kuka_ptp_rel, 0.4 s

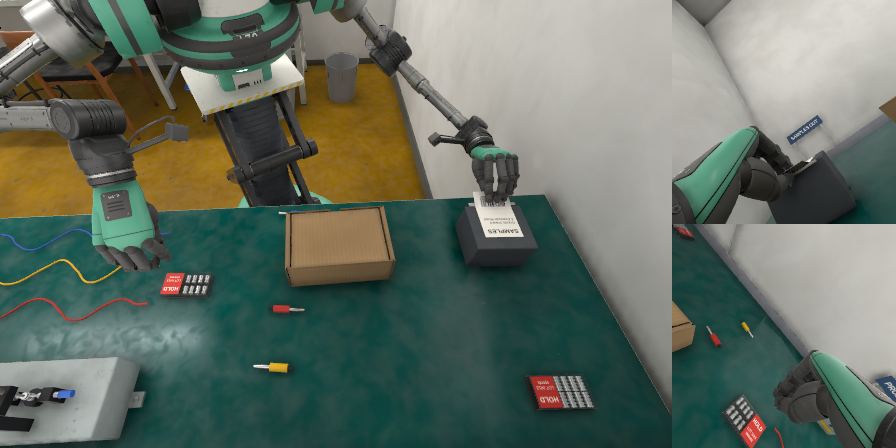R joints 21 73 -15 131 45 -81 54, 451 -312 155, -1 -6 -100, 98 -20 0, 0, tips 14 40 124, 21 49 125, 4 50 125, -13 51 121, -28 53 109. L joints 14 39 -7 76 -22 38 62, 603 320 85, 77 -43 -47, -40 24 -88, 0, tips 15 -39 124, 21 -51 126, 4 -52 125, -13 -50 122, -27 -49 109. Torso joints 243. Base. Camera 823 -184 606, -51 28 -81, 50 87 -1

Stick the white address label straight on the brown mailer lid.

R: PTP_REL {A1 17.27, A2 -20.60, A3 -15.84, A4 -4.67, A5 -12.07, A6 -14.57, A7 0.26}
L: PTP_REL {A1 1.22, A2 4.40, A3 -1.21, A4 6.30, A5 0.41, A6 -5.96, A7 4.92}
L: GRIP(0.6)
